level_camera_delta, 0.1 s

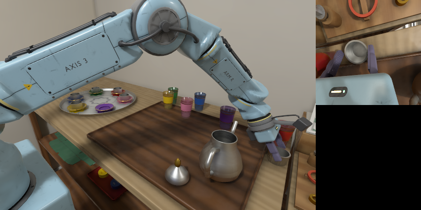R 335 312 374, 42 83 -38, -67 0 -74, 64. Base. Camera 346, 0 39 92, 100 0 0

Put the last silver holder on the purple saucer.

R501500499500500500460 B500500500
